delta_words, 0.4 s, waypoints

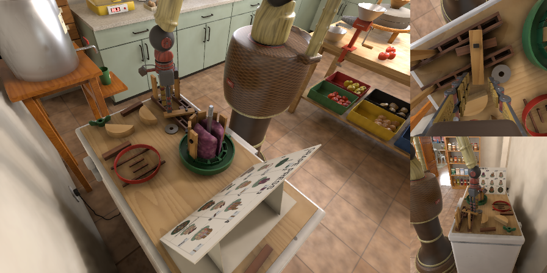R -123 578 712, 1 100 0, 30 0 -95, 42. Base. Camera 674, 4 73 68, 100 -6 0

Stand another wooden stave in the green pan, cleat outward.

R left 3 down 41 away 1 tipaway 3 cw 1 tipright 4 open 12 B500500500
